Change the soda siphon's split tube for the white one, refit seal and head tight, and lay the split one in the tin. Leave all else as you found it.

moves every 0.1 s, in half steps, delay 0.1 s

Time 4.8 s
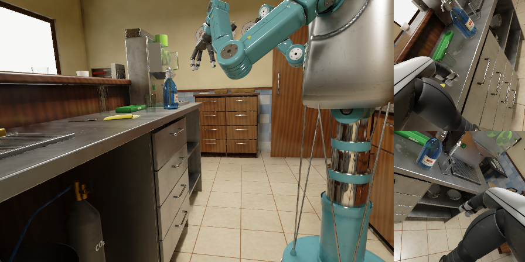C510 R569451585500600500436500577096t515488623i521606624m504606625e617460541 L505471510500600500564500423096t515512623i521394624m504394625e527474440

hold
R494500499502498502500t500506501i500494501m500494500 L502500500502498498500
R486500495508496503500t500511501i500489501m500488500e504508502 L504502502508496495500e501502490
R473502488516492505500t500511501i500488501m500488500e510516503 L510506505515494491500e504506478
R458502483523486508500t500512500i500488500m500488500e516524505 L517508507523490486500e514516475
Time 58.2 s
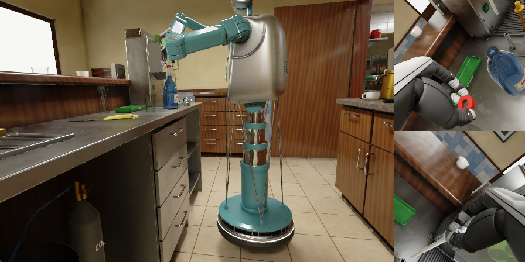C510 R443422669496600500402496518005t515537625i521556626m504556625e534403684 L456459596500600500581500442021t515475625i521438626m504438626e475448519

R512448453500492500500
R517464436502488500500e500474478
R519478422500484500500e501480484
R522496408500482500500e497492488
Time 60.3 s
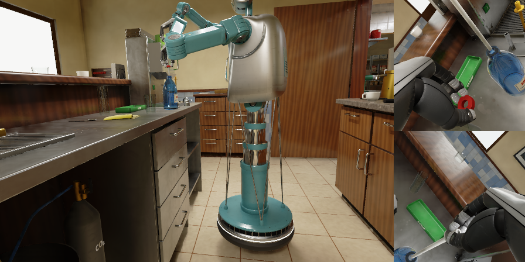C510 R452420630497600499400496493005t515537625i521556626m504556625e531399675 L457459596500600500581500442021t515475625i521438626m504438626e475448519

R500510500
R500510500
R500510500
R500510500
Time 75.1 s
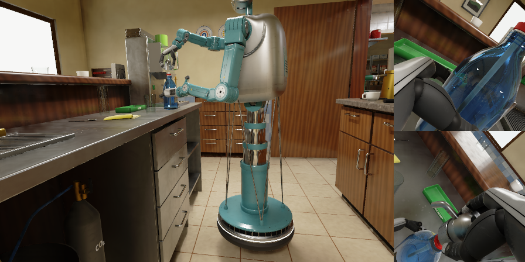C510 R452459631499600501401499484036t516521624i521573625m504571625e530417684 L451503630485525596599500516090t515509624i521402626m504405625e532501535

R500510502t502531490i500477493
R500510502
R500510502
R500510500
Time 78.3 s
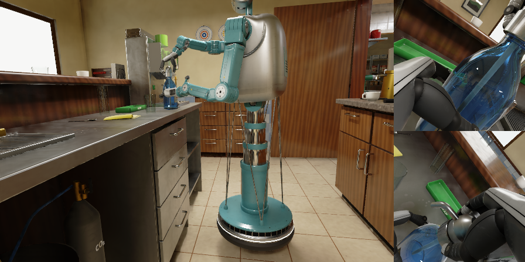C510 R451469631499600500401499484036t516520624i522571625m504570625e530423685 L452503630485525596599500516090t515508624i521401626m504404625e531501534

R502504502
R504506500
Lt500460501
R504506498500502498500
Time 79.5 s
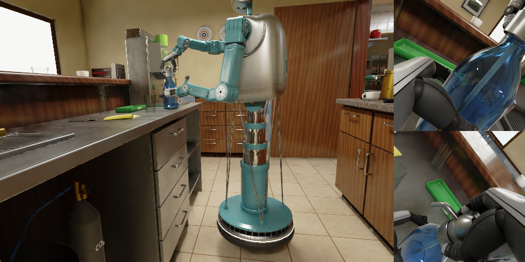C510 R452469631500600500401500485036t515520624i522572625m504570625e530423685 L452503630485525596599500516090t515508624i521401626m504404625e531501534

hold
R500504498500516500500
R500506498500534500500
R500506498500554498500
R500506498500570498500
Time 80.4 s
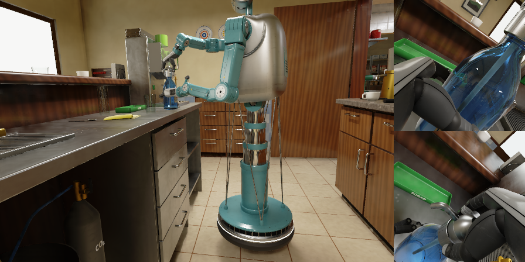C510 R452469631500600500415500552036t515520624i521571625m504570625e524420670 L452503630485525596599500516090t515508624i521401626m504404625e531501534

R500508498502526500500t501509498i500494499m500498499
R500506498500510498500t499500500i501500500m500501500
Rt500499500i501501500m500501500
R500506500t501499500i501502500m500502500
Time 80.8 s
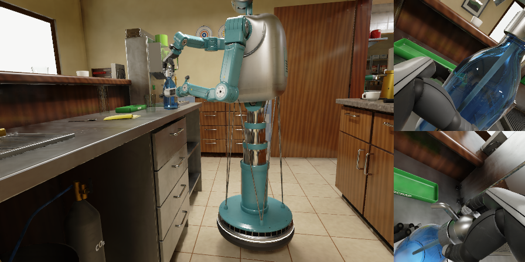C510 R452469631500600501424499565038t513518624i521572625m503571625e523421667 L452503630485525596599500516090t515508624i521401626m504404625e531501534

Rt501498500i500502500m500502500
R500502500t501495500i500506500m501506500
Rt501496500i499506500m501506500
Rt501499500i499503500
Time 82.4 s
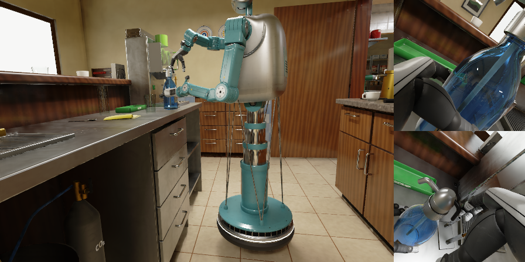C510 R469464635499600500419499559080t515500624i521594625m504594625e528417681 L452503630485525596599500516090t515508624i521401626m504404625e531501534

R540502408500488498500
R500502402500488498500
R455502422500488498500e473496422
R426500452500488498500
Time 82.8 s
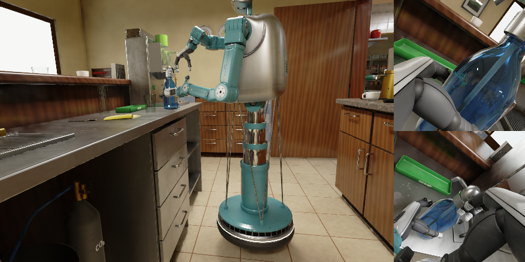C510 R472465615500600500414500550080t515500624i521594625m504594625e524417670 L452503630485525596599500516090t515508624i521401626m504404625e532501535

R415500489500488500500
R417502515500488502500
R432502546500488502500
R452500570498488502500
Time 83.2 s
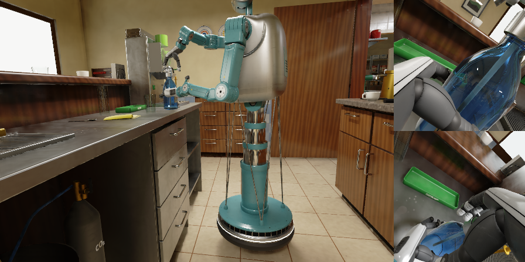C510 R457465615501600500410501543079t515500624i521594625m504593625e522418664 L452503630485525596599500516090t515508624i521401626m504404625e532501535

R481500588498488502500e520500573
R512500591500488502500 Lt501460501i499517503
R547500576500488500500m499502500
R569498552500488500500
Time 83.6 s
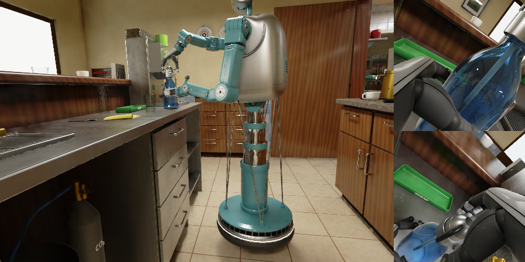C510 R458465634500600500406500534080t515500624i521594625m505594625e529419682 L452503630485525596599500516090t514508624i521402627m504404625e531501534

R582500519500490500500
R581500489500490500500e525490538
R567500456500490498500
R543500434500488498500i500497501m500499500
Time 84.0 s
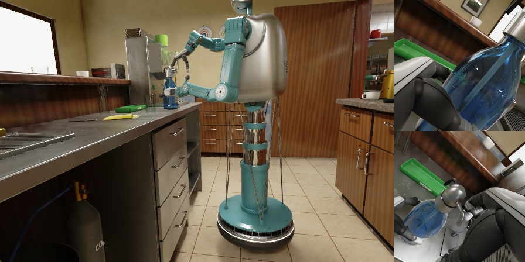C510 R473465633499600500404499526082t515500624i521597625m504595625e534417691 L452503630485525596599500516090t514508624i520402627m504404625e531501534

R509502421500488498500i500496501
R478502426500488498500
R447500444500488498500
R427500470500488500500
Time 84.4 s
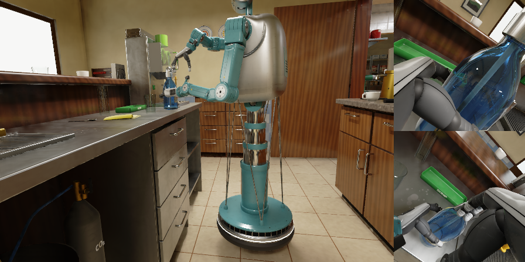C510 R470465618501600500402501518079t515500624i521592626m503594626e528418680 L452503630485525596599500516090t515508624i520402627m504404625e531501534

R420500505500486502500i501501500
R425502534500486502500e500504500
R443502565498488500500i500501499
R469502585498488500500m500503499
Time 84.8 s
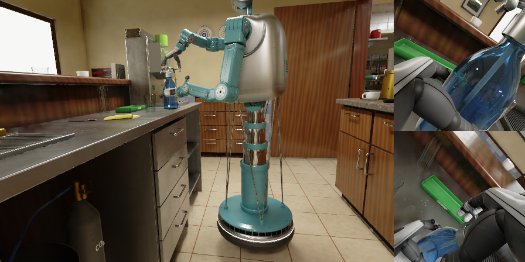C510 R455465624501600500400501508078t515500624i521593626m504593626e527419678 L452503630485525596599500516090t515508624i520402627m504404625e531501535

R506502590500490502500
R537500581500490502500i500501500
R561498557500488500500
R577500532500488500500m499500500
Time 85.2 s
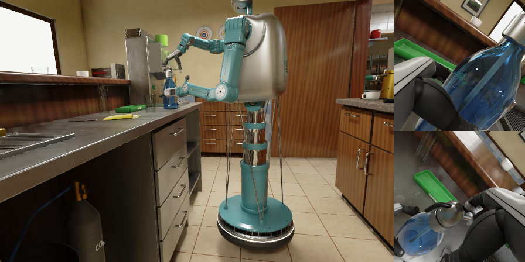C510 R459465639500600500400500501080t515500624i521594625m505596625e533421690 L452503630485525596599500516090t515508624i520402627m504404625e531501534

R580500497500490500500e536496543
R573500466500490498500i500497501m500499501e515490517
R549500438500488498500e491490489
R518500424500488498500i500497501
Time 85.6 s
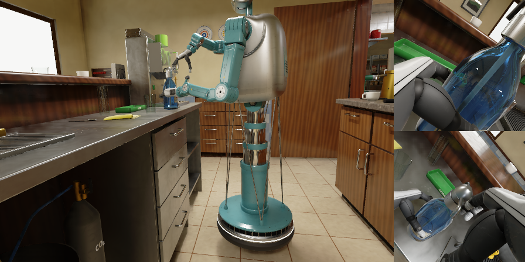C510 R475465637500600500400500493081t515500624i521596625m504595625e541421700 L452503630485525596599500516090t515508624i520402627m504404625e531501534

R484500425500488498500i500498500m500499500
R454500436500488500500i501499500
R431500462500486500500
R419502491500486500500i500501500
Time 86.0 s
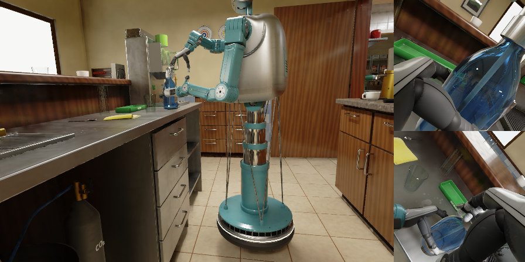C510 R470465622500600500401500484078t515500624i521593626m504593625e533420691 L452503630485525596599500516090t515507624i520402626m504404625e531501534

R422502529498488500500m501502500
R435502558498488500500i500501500m500503500
R461502580500488502500e516506529
R490502589500490502500e530502548
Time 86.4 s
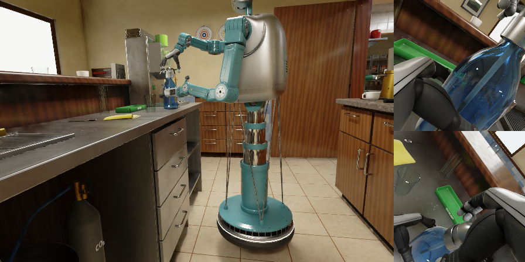C510 R454466632501600500404501473079t515500624i521594626m505594626e531423688 L452503630485525596599500516090t515508624i520402626m504404625e531501534

R525500584500490502500m499502499
R554500568500488500500
R573500538500488500500m499500499
R581500507500490500500m500499500
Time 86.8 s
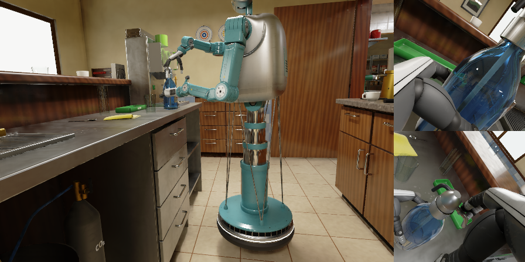C510 R464466646500600500406500465082t515500624i521596625m504596625e542424701 L452503630485525596599500516090t515508624i520402627m504404625e532501534

R574500472500490498500m500498501
R556500445500488498500i500497500
R524500426500486498500e476494478
R495500422500488498500e458488457 Li500515502m501512500
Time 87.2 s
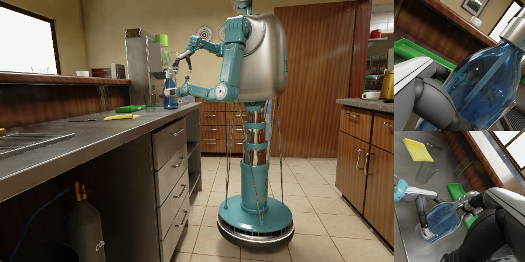C510 R475466638500600500409500459079t515500624i521593625m504594625e545425704 L452503630485525596599500516090t515507624i520402626m504404625e531501534

R472500436500488500500
R466496459500488500500t501503500i501497500m500498500
R479480484500492500500t501506500i500494500m501495500
R488458503
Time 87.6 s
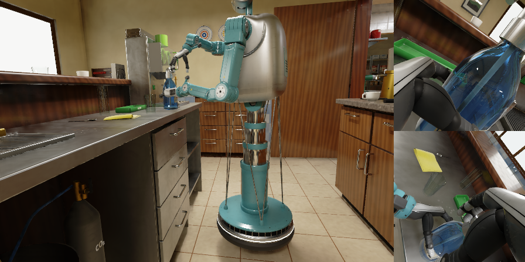C510 R470465627500600500413500451075t515501624i521591625m504592626e537423696 L452503630485525596599500516090t515508624i521401626m505404625e531501534

R467448519t500505500i500495500m500495500
R438450525i500498500m500499499
R426466522t500511500i500493500m500497499
R437482515t500502500i500498500m500499500
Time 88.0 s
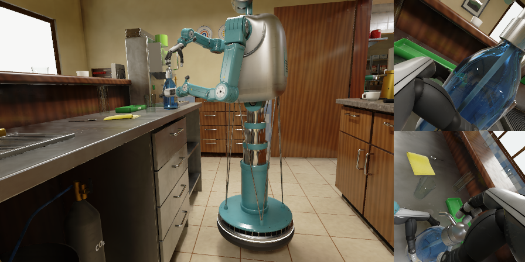C510 R459454631501600500413500451062t515509624i521585625m504587625e533419690 L452503630485525596599500516090t515508624i521401626m505404625e531501535

R465492509i500501500m500498500
Ri500503500
R498500502
hold
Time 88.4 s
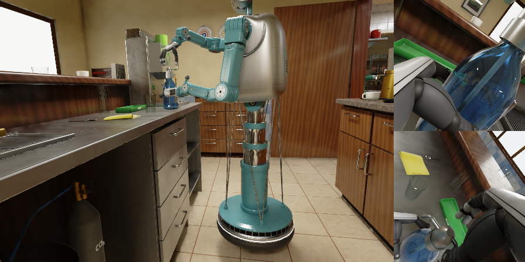C510 R454453632500600500413500451062t515509624i521585625m504585625e531419687 L452503630485525596599500516090t515508624i521401626m505404625e531501535

Rt500503500i500497500m500497500
R496506498500502500500t500504500i500498500m500499500
R492514497500506500500t500510500i500494500m500497500
R490530495500508500500t500502500i500498500m500499500
R490542495500508500500t500498500i500499500
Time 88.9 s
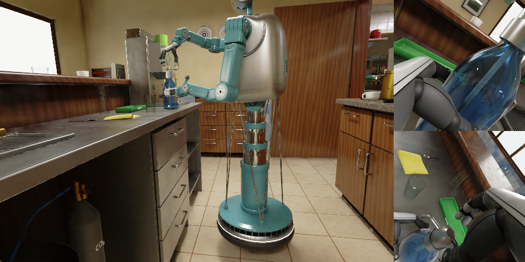C510 R453455632500600500412500453055t515513624i521582625m504583625e531419687 L452503630485525596599500516090t515508624i521401626m505404625e531501535

R494552497500506500500t500496500i500502500e498520498
R496556498e500522502
R498550500i500501500e500522502
R498542500
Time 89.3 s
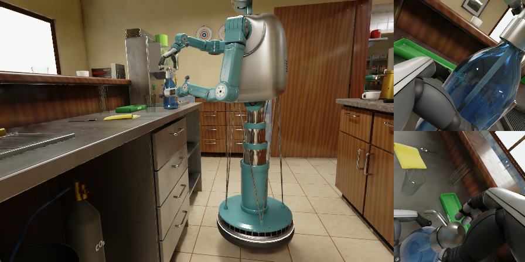C510 R452465631500600500410500456056t515512624i521582625m504583625e530424686 L452503630485525596599500516090t515508624i521401626m505404625e532501535

R500526500
R500516500
R500506500
hold
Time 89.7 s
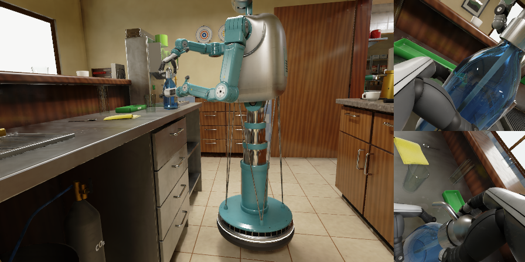C510 R452471631500600500410500456056t515512624i521582625m504583625e530427686 L452503630485525596599500516090t515508624i521401626m505404625e532501535

hold
Rt500503500i500497500m500497500
Rt500505500i500495500m500495500
Rt500505500i500495500
R500500500500502500500t500504500i500495500m500495500
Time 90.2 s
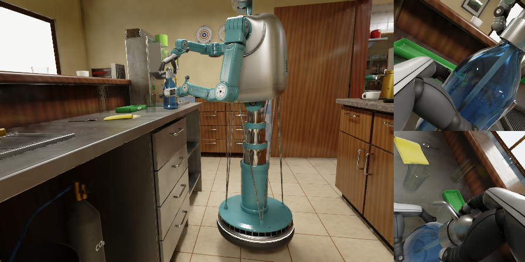C510 R452472631500600500410500456049t515515624i521579625m504579625e530427686 L452503630485525596599500516090t515508624i521401626m505404625e532501535

Rt500504500i500495500m500495500
Rt500504500i500495500m500495500
Rt500499500i500495500m500495500
Ri500499500m500495500
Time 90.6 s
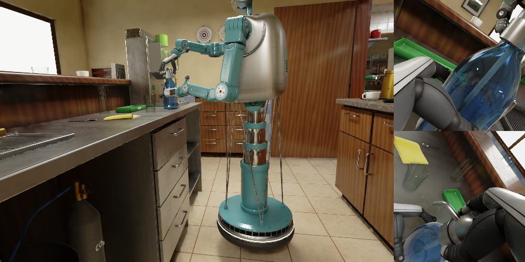C510 R452472631500600500410500457041t515517625i521574625m504574625e530427686 L452503630485525596599500516090t515508624i521401626m505404625e532501535

Rm500495500
Rt500506499i500496499m500499499
Rt501519496i500488497m500496498
Rt502526494i499484496m500493497 Lt502460501m499512500
Rt502524495
R500498500t502524495i499483496m500492498
Rt502524494
Rt502525494i500482496m501491498
Rt502526493i500482495
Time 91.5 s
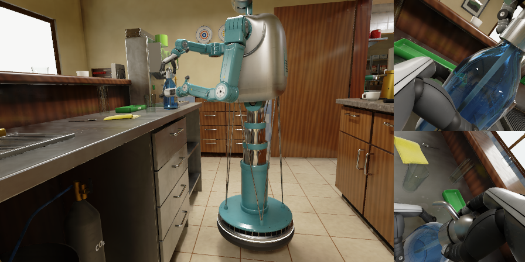C510 R452472631500600500410500457036t515519624i522571625m504570625e530427686 L452503630485525596599500516090t515508624i521401626m504404625e532501534

Rt502527493i499481495
R500498500500506500500t503529492i499480494m500491497
R500498500500514500500t503532490i499478493m500489496
R500500500500524500500t504533490
R500500500500530500500
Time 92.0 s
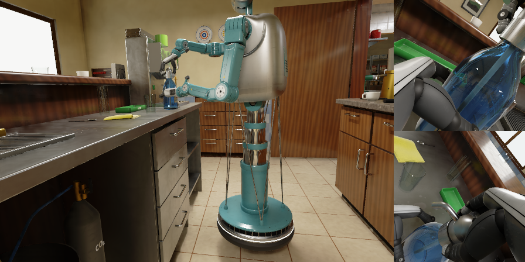C510 R452472631500600500407500463036t514519624i522571625m504570625e530427686 L452503630485525596599500516090t515508624i521401626m504404625e532501534

R500498500500534500500
R500498500500534500500
R500500500500534500500
R500500500500534500500
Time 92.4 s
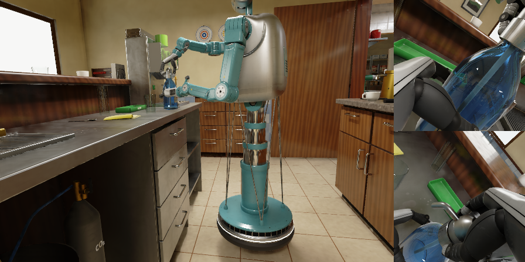C510 R451472631500600500400500490036t514519624i522571625m504570625e529425684 L452503630485525596599500516090t515508624i521401626m504404625e532501534

R500500500500534500500e493484485
R502498500500534500500
R502498500500532500500
R500500500500532500500
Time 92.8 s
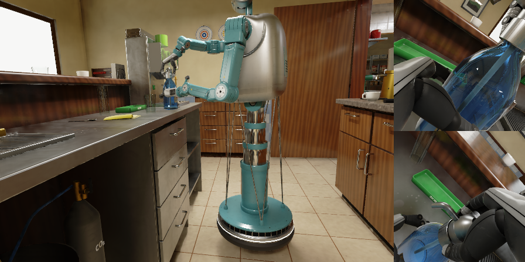C510 R452472631500600499401500515036t514519624i522571625m504570625e528423681 L452503630485525596599500516090t515508624i521401626m504404625e532501534

R500500500500534500500
R500500500500534500500
R500500498500534500500t506533489
R500500500500534500500
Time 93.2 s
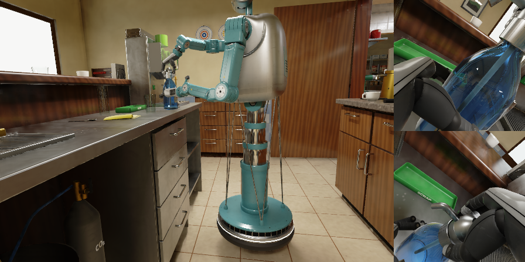C510 R452472631500600499407500536036t513519624i522571625m504570625e526423677 L452503630485525596599500516090t515508624i521401626m504404625e531501534

R500500500500534500500
R500500500502532500500t508533490i498478493
R500500500502524500500
R502500500500512500500
